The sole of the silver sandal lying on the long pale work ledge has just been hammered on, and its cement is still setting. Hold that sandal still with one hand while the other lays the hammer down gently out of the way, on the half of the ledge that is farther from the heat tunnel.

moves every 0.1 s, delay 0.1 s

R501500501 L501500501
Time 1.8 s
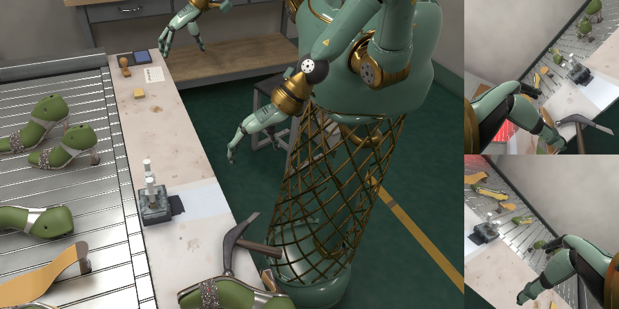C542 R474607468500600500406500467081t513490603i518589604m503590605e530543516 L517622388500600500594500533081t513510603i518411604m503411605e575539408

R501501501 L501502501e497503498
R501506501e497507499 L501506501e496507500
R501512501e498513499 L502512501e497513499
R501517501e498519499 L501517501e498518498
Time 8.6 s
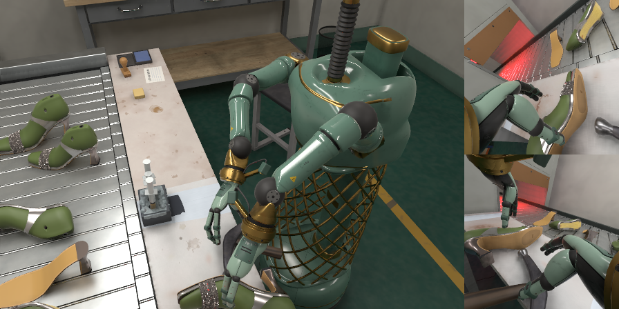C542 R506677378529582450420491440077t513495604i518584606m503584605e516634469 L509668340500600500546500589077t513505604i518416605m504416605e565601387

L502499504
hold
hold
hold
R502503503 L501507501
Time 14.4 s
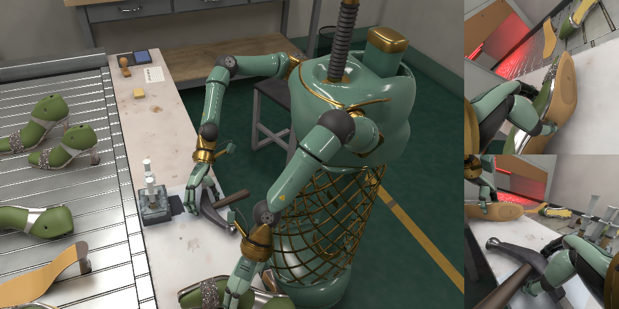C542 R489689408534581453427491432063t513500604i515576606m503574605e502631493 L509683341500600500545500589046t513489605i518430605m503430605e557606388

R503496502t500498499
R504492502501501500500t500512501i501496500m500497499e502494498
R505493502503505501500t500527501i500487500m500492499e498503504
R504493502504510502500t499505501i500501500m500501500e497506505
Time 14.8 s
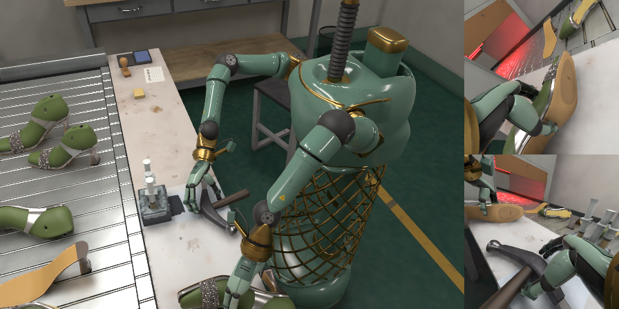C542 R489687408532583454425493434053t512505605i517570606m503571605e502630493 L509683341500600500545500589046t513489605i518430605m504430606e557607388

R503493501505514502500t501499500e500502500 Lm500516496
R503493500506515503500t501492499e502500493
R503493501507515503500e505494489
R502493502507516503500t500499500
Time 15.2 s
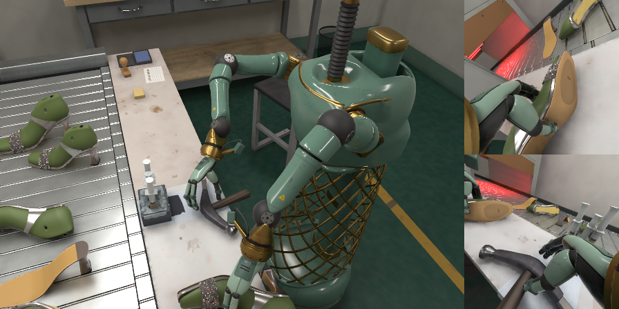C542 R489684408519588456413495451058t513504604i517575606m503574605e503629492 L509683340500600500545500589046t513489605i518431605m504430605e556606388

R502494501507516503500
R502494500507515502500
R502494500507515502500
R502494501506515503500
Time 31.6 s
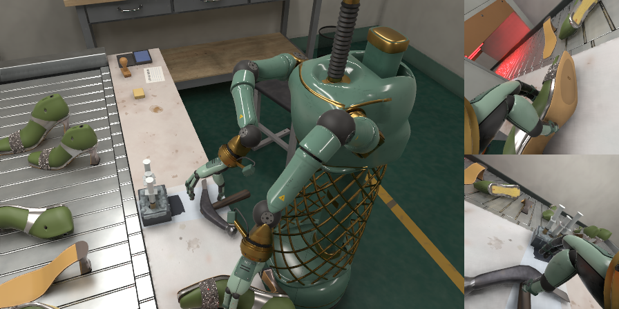C542 R489679407492597476400492500058t513504605i517575606m503575605e516625473 L509683340500600500545500589046t513489604i518431605m504430605e556606388

R504508495505487501500t500501500i500499500m500499500
R504510495505486501500t500505500i500498500m500498500
R503511497505486501500t500499500i501500500m500501500
R502512500504487500500
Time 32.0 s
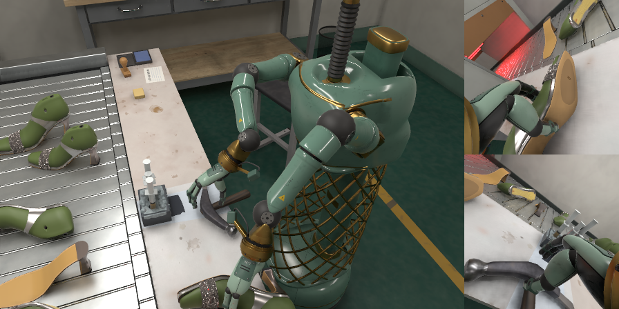C542 R491683404495598483403491478054t513507605i518573606m503573605e516627472 L509683340500600500545500589046t513489604i518431605m504430605e556606388

R501513501502492500500i500501500m500501500
R501513502
R501511502t500499500e499512498 Lt505460486
R501508502
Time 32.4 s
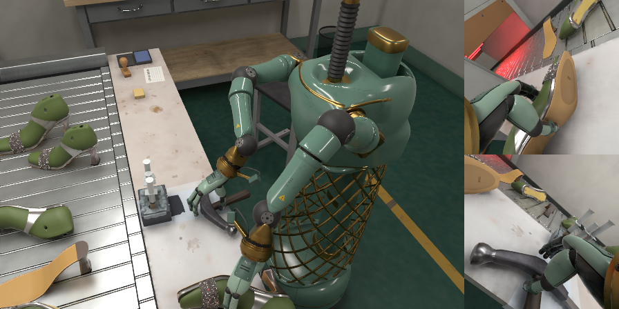C542 R491688403496599484405491470056t513505605i518574606m503574605e515629472 L509683340500600500545500589046t513489604i518431605m504430605e556606388

R501504502500500500500
hold
hold
Rt500503500i500497500m500496500
Rt500504500m500495500
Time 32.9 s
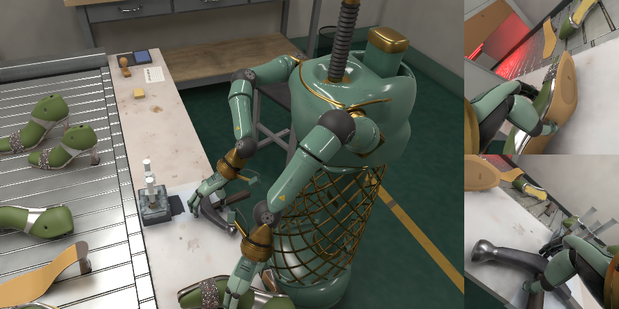C542 R491689403496599484405491470057t513505605i518574606m503574605e515631472 L509683340500600500545500589046t514489604i518431605m504430605e556606388

Ri500496500m500495500
Rt500505500i500496500m500495500
Ri500496500m500495500
Ri500496500m500495500
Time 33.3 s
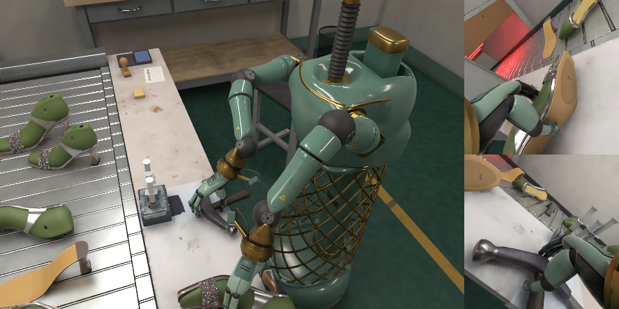C542 R491689404496599484405492470051t513506605i518570606m503569605e515631472 L509683340500600500545500589046t514489604i518431605m504430605e556607388

Rt500505500i500495500m500495500
Ri500495500m500499500
R500501502i500495500
Rt499500500i500494500m500501500 Lt504460486
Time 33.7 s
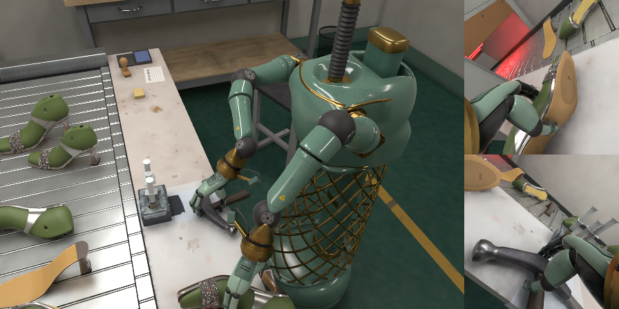C542 R491689404496599484405492470045t513507605i517565606m503565606e515631472 L509683340500600500545500589046t514489604i518431605m504430605e556607388

Ri500494500
Ri500496500
Rt500516499i500491498m500494499
Rt502532494i499482494m500489497
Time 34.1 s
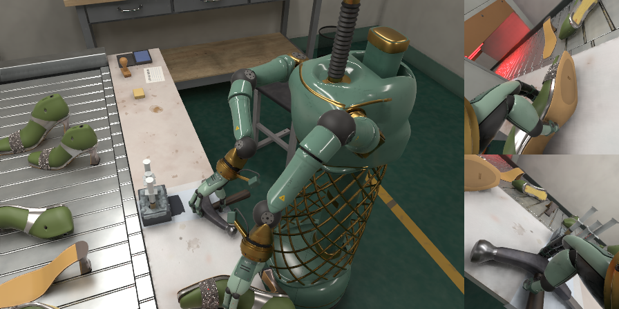C542 R491689403496599484405492470044t513506605i518560606m503566606e515631472 L509683340500600500545500589046t514489604i518431605m504430605e556607388

Rt503542487i499475490m500486496
R502498502
R501494503t503535486i500473489m501485496
R500486504
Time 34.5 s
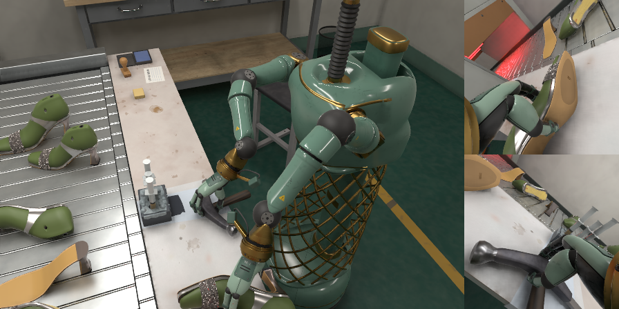C542 R491689403496599485405492470028t513518604i516556605m503561605e515631472 L509683340500600500545500589046t514489604i518431605m504431605e556606388

R499479505t504536485
R497478508t504537484
R495478511
R496483510
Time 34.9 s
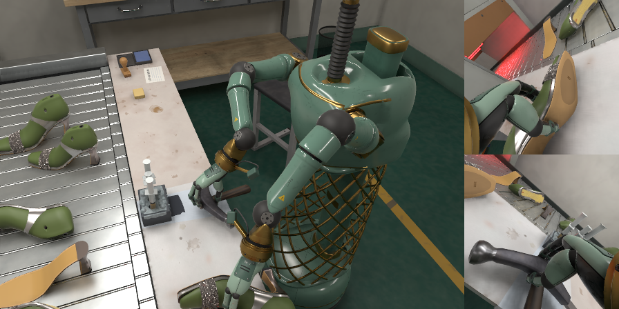C542 R489682405496599484405491470028t513516605i516554605m504558605e514627474 L509683340500600500545500589046t514489604i518431605m504431605e557606389

R497490508
hold
hold
hold
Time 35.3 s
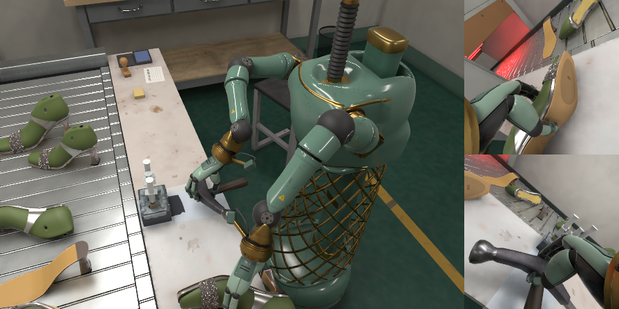C542 R488679407496599484405491470028t513516605i516554605m504559605e513624477 L509683340500600500545500589046t514489604i518431605m504431605e557606389

hold
hold
hold
hold
hold
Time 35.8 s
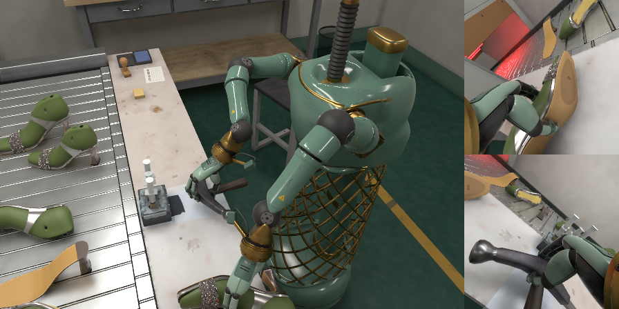C542 R488679407496599484405491470028t513516605i516554605m504559605e513624477 L509683340500600500545500589046t514489604i518431605m504431605e557606389

hold
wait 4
R501497502500500499500
hold
hold
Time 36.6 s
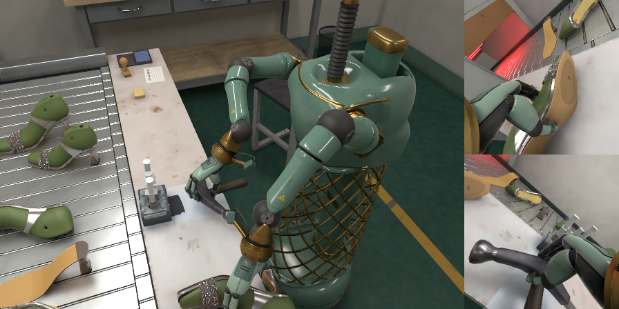C542 R487679407496599484405492470028t513516605i516554605m504559605e513624477 L509683340500600500545500589046t514489604i518431605m504431605e557606389

R502498503
hold
hold
Lm499515496
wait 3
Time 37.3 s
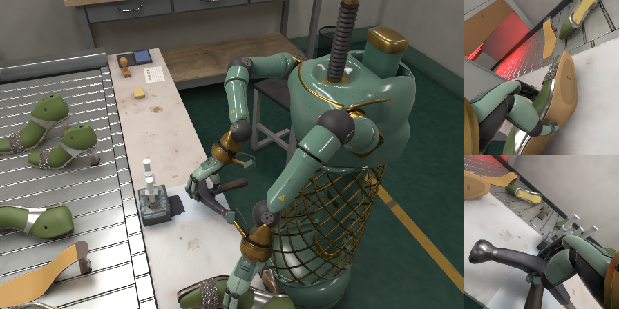C542 R488679407496599484405492470028t513516605i516554605m504559605e513624477 L509683340500600500545500589046t513489604i518431605m504430605e557606389

hold
hold
hold
hold
hold
hold
hold
Lm501515497
hold
Lt504460486
hold
hold
hold
hold
hold
hold
hold
hold
Lt503460486
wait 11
Rt505537483i500476489m499488495
hold
hold
Rt503537484i497478490
hold
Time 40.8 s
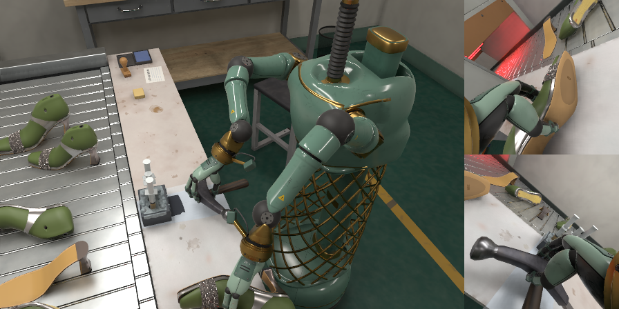C542 R488679407496599484405492470027t515517604i520554605m502559605e513624477 L509683340500600500545500589046t513489604i518431605m504430605e557606389

Ri495480491
Rt505537484i491484493
hold
Rt507537484i491482493m502487495
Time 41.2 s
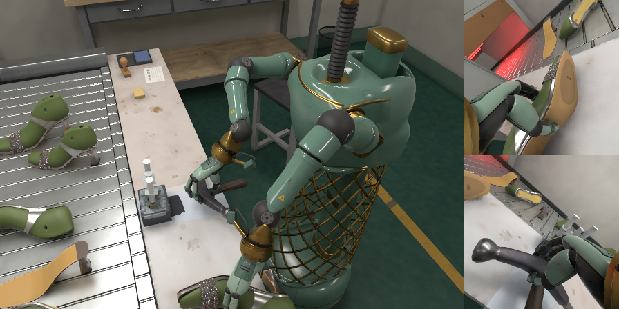C542 R488679407496599484405492470026t512517604i525551604m501559605e513624477 L509683340500600500545500589046t513489604i518431605m504430605e557606389

Ri493479491
Ri496477490
Rt505535484i497475488
hold
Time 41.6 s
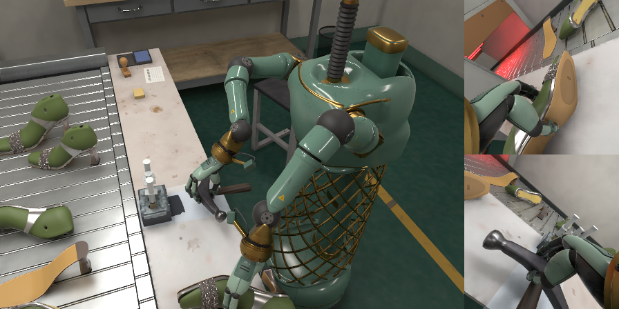C542 R488679407496599484405492470025t515519604i523554605m503557605e513624477 L509683340500600500545500589046t513489604i518431605m504430605e557606389

hold
hold
R498497507
R494496514500498500500
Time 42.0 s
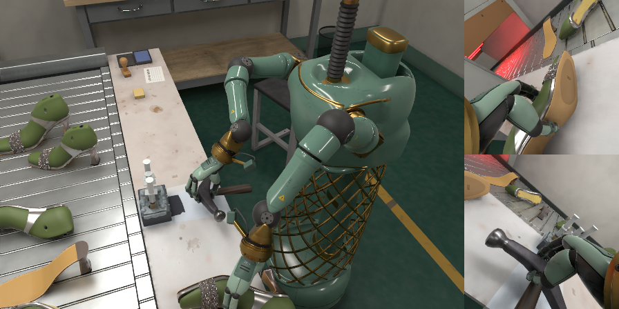C542 R488679407496599484405492470024t515518604i520554605m502557604e513624477 L509683340500600500545500589046t513489604i518431605m504430605e557606389

R488495524500493500500e484500525
R483495533500488500500e480499537
R479495540500485500500
R477494543500483500500
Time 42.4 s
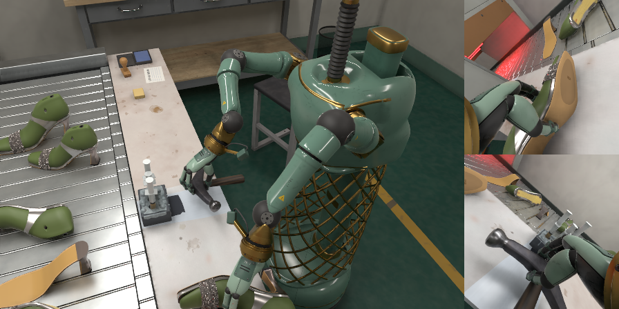C542 R481678418498599484410491458024t516518604i520554605m502556604e505622493 L509683340500600500545500589046t513489604i518431605m504430605e557606388

R476494544500482499500
R476494544501482500500
R477495544501483500500
R477495543500483500500e497518535 Lt504460486
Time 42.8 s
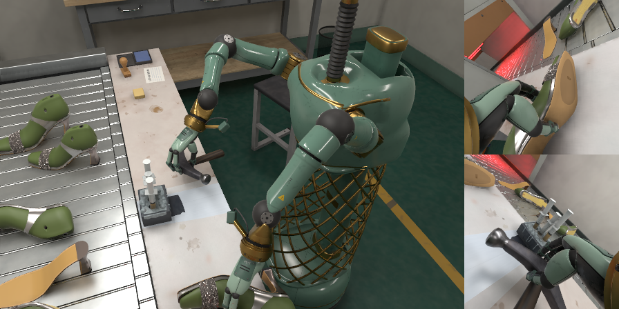C542 R471677434502599483422491438024t516518604i520554605m502556604e502622510 L509683340500600500545500589046t513489604i518431605m504430605e557606388

R476496543500483500500
R476498544501482500500
R477500543501482501500
R478504540501482501500
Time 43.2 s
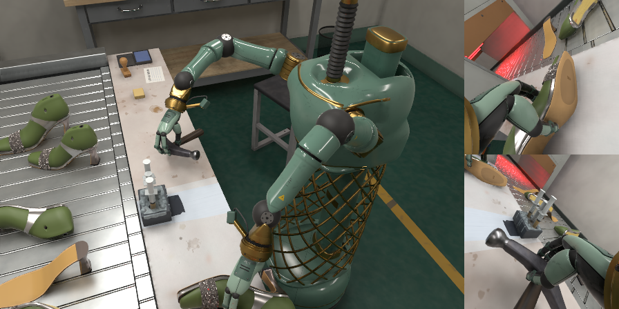C542 R458676455507599484443491419024t516518604i520554605m502556604e501632526 L509683341500600500545500589046t513489604i518431605m504430605e557606388

R484513531501486500500
R491520521501490500500
R497518511
R501512504
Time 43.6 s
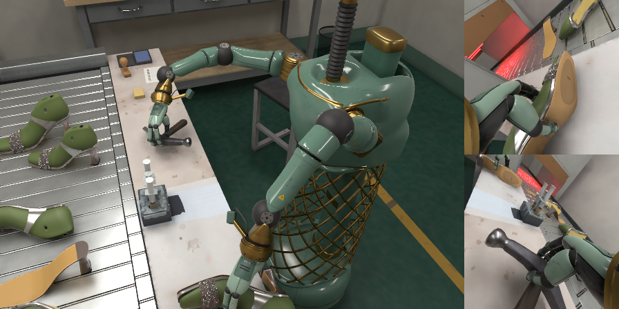C542 R451683467510599486458491409024t515518604i520554605m502556604e500640525 L509683341500600500545500589046t513489604i518431605m504430605e557606388

R503509500
R503508500
R502506501
R503505501
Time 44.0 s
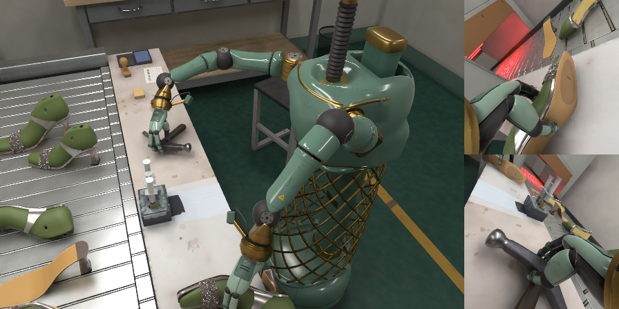C542 R451688467509599486459491409024t516518604i520554605m502556604e500641525 L509683341500600500545500589046t513489604i518431605m504430605e557606388

Rt502535485i497474488m502490497
hold
R502499501
hold
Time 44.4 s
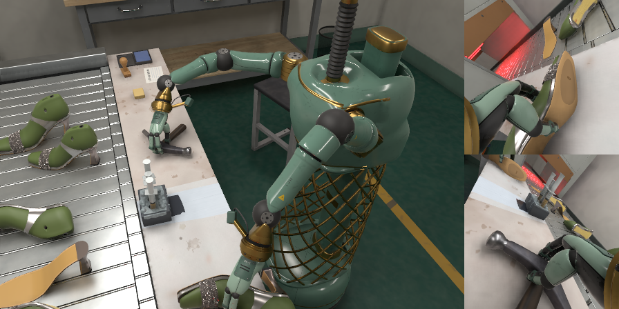C542 R451689467509599487459492409024t514519604i517555605m504557605e500642525 L509683341500600500545500589046t513489604i518431605m504430605e557606388

hold
hold
hold
hold
hold
hold
hold
hold
hold
hold
hold
hold
hold
Lm500515496
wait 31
R502501501t503530489i501477490m500492497
Rt501513497i501490497m500496499
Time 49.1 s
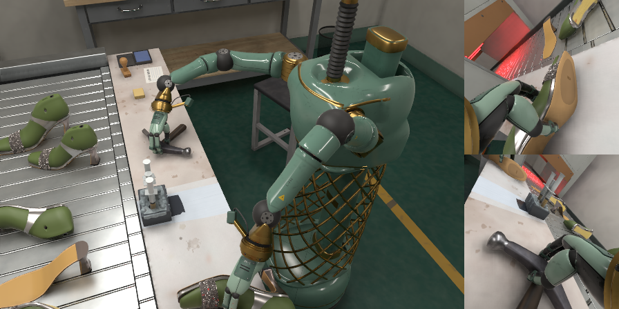C542 R451690467509599487459492409024t514519604i515555605m504556605e500642524 L509683341500600500545500589046t513489604i518431605m504430605e557607388

R502500501t500499500i501500500m500501500
R502500501499500500500t500498500i503502500m501502500
Rt500497500i501503500m500503500
Rt500497500i500504500m500504500
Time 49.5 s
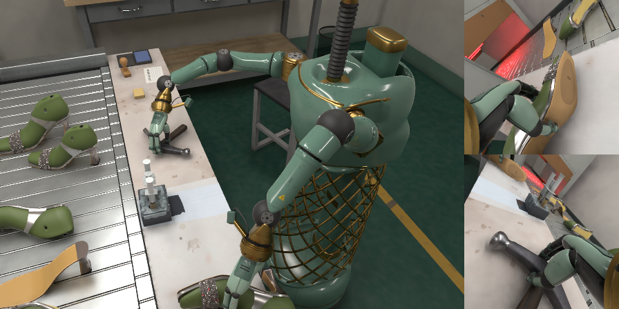C542 R451690467509599487459492409028t514517604i516557605m504558605e500642524 L509683341500600500545500589046t513489604i518431605m504430605e557607388

Rt499491500i500511500m500510500
Rt498486500i501513500m500512500
Rt498486500
Rt497488500
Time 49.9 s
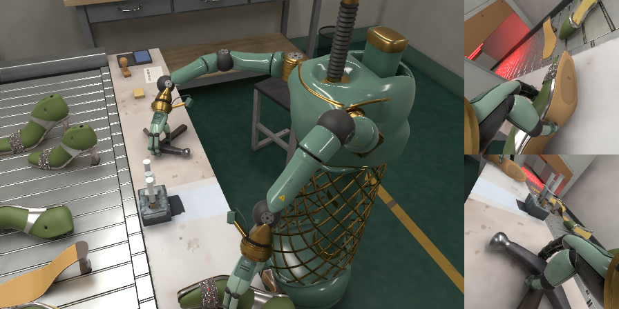C542 R451689467509599486459492409049t515508604i517570605m504570605e500642524 L509683340500600500545500589046t513489604i518431605m504430605e557607388

Ri501502500m499502500
Rt496493499
Lt503465490i499523495m500513497
R502497503t496496499 Lt501485498i500510499m500506499
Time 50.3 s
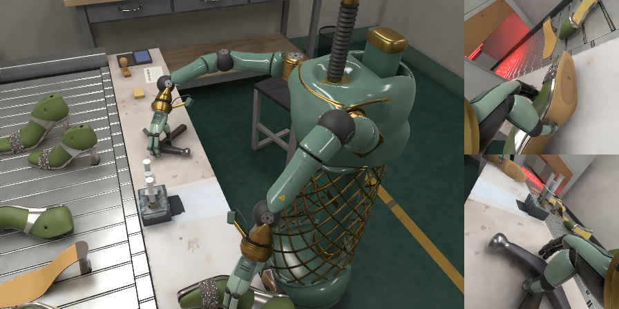C542 R451689467509599487459492409055t514504604i518571605m503572605e500642524 L509683340500600500545500589046t513489604i518431605m504430605e557607388

R502491503 Lt500501500i500499500m500499500
R502479502t496499500 Lt500502500i500498500m500498500
R502467501t497501500 Lt500502500i500497500m500497500
R506458502t500504500e502484501 Lt500503499i500497500m500496500
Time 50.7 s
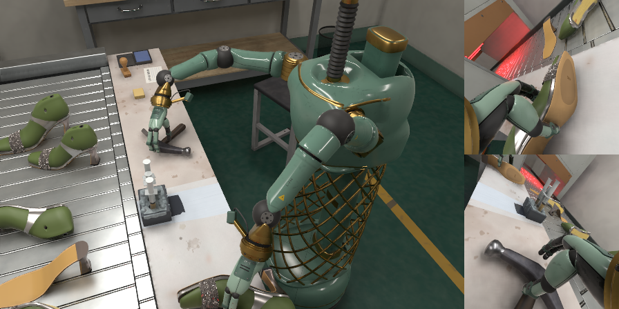C542 R451683467509599486459492409058t511501604i518572605m503572605e500640525 L509683341500600500545500589051t513492604i518428605m504428605e557607388

R512454504t502505500e503482505 Lt500511499i500490500m500490500
R516458506e506482509 Lt500514500i500487500m500487500
R519464507e506486510 Lt500510500i500492500m500492500
R516475506 Lt500504500i500499500m500498500
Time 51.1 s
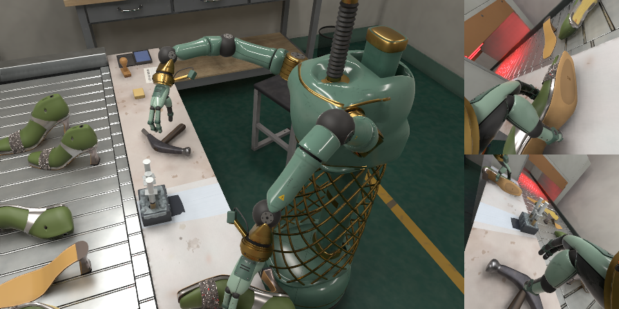C542 R457663469509599486459491409053t512506604i518572605m503572605e503630531 L509683341500600500545500589077t513505604i518415605m504416606e557607388

R511485504 Lt500499500
R506493502
hold
R502500500
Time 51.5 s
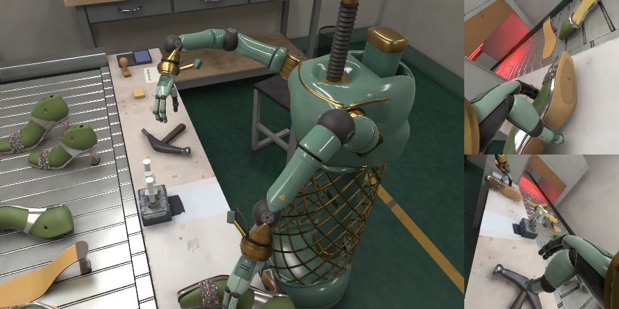C542 R459658470509599486459491409053t512506604i518572605m503572605e504628532 L509683341500600500545500589074t513504604i518418605m504417606e557607388

L501499501
L501495501
L502489501
L502478501
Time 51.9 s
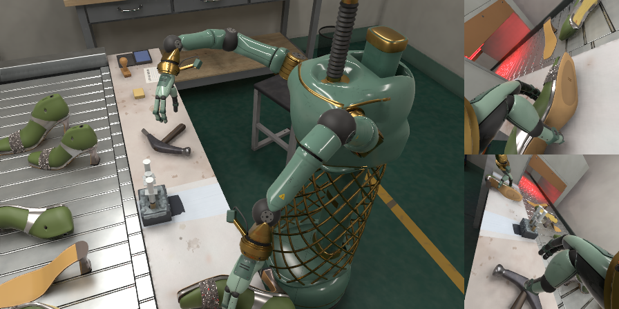C542 R459659470509599486459491409053t512506604i518572605m503572605e504628532 L509681341500600500545500589074t513504604i518418605m504417606e558606388

L502467502
L503458503e519490497
L505453504e520489498
L509456507
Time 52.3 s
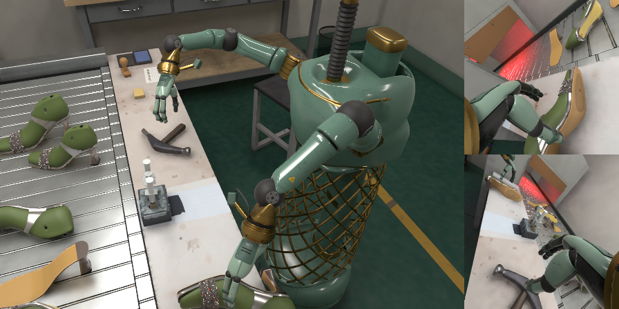C542 R459659470509599486459491409053t512506604i518572605m503572605e504628532 L510667341500600500545500589074t513504604i518418605m504417606e565601388

L512462510
L511473510
L508483507
L505492504
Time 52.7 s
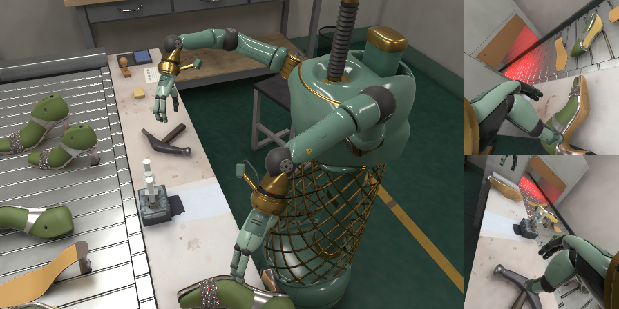C542 R460658470509599486459491409053t512506604i518572605m503572605e504628532 L514652345500600500545500589074t513504604i518418605m504417606e573595390

hold
hold
hold
hold
hold
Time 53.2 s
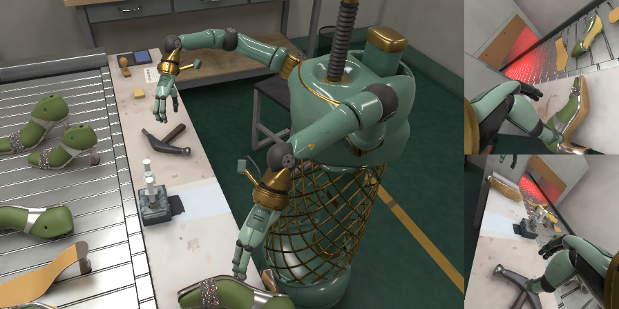C542 R459659470509599486459491409053t512506604i518572605m503572605e504628532 L514651345500600500545500589074t513504604i518418605m504417606e575595391

R502499500 L501500500
hold
R502500500
hold
hold
